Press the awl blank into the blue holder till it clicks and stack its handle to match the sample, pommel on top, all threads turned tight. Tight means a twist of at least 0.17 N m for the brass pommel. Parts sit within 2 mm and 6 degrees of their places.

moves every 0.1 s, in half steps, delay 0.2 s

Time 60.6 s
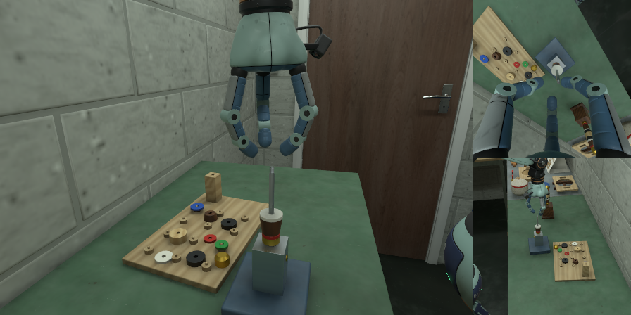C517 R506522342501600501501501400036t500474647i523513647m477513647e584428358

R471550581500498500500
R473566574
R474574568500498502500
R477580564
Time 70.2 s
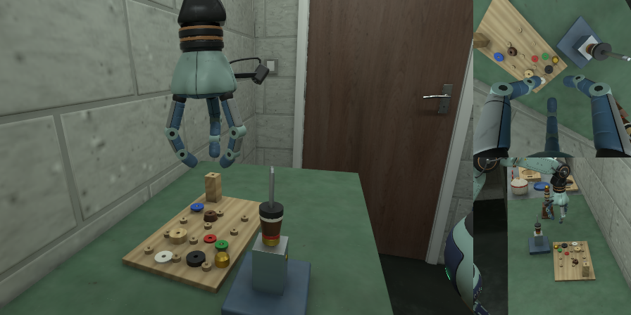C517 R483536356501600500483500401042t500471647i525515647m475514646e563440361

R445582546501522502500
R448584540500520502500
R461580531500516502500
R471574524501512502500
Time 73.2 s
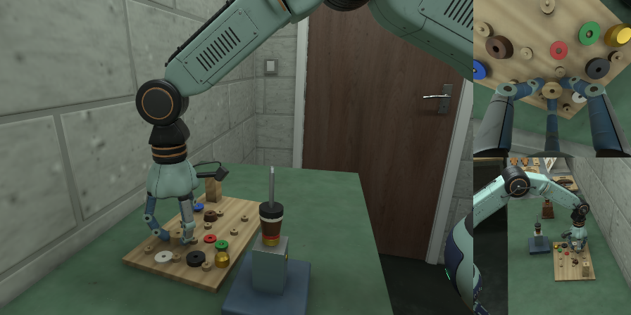C517 R468576369500600500461500408029t500477646i520511646m480511646e541466366

hold
R500496500
R500490500
R500480500
R500468498
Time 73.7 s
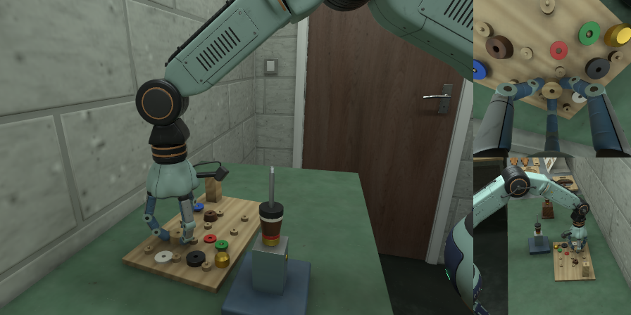C517 R468575369500600500461500408029t500477646i519511646m480511646e542466366

R503450497
R510436492
R521422483
R534416472
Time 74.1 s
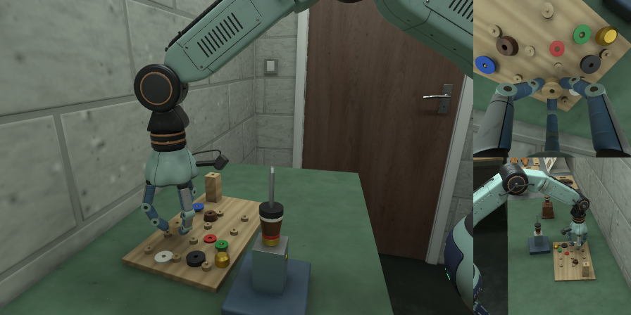C517 R468566368500600500461500408029t500477646i519511646m480511646e545460366

R542414463
R548416459
R548420459
R550420459
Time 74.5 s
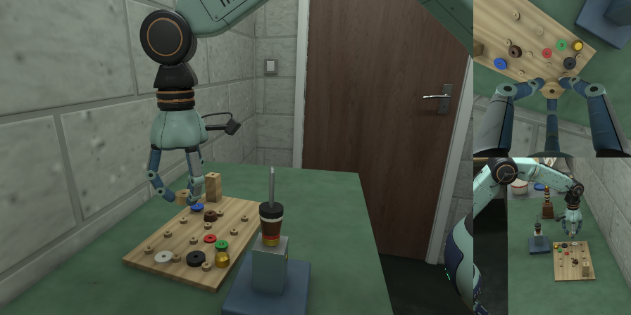C517 R476548361499600500461500408029t500477646i519511646m480511646e557446362

R551422455
R556426452
R561432448
R563444446
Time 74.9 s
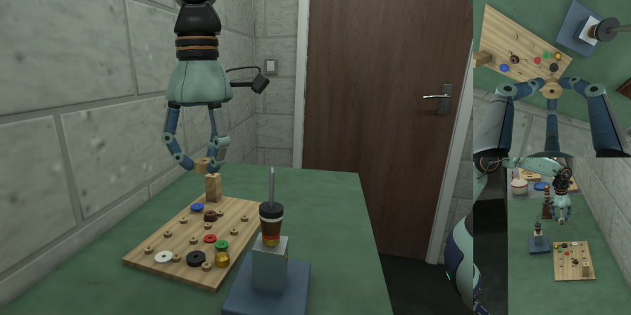C517 R487531352499600500461500408029t500477646i519511646m480511646e571435359

R561462446
R557480448
R545492460
R534500472
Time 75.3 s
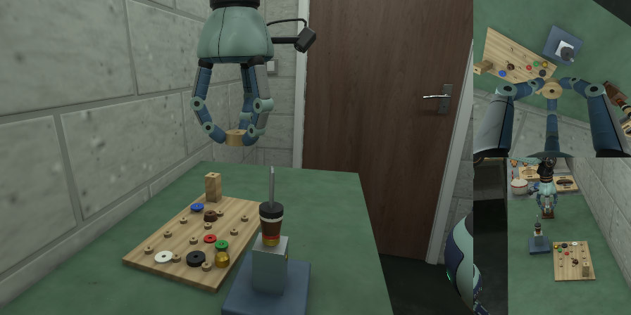C517 R501520340499600500461500408029t500477646i519511646m480511646e583428357

R519502484
R505500495500500498500
hold
hold
